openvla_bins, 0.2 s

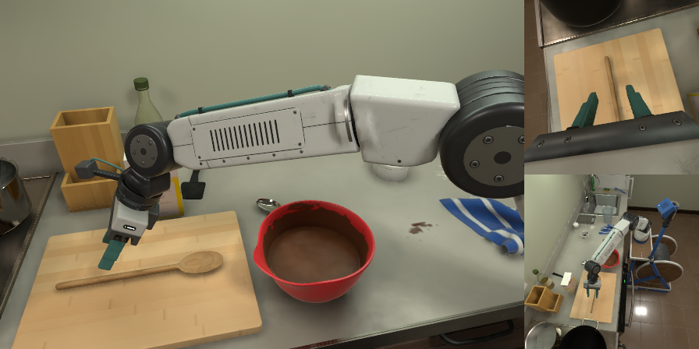R -265 130 665, -51 76 40, -21 -56 80, 51. Camera 578, -1 -82 -57

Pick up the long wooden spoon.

127 130 129 128 128 128 117
